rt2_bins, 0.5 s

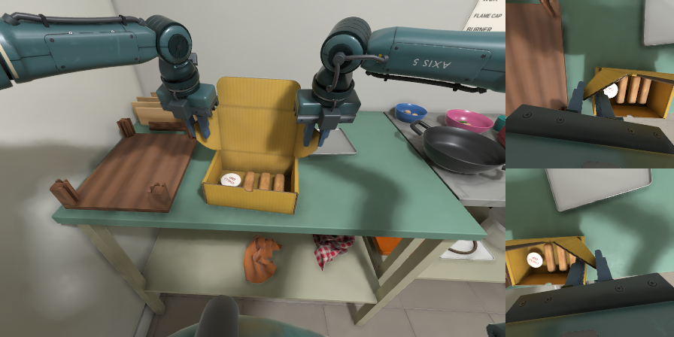R 514 -199 153, 25 -3 -97, -10 -99 0, 21. L 584 59 152, 22 -9 -97, -40 -92 0, 21. Base. Head -7 41. Camera 113 -10 432, 75 -9 -66, -12 -99 0

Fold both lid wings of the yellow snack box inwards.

0 119 151 128 128 128 96 240 109 112 128 128 129 159 240 128 128 128 128 128
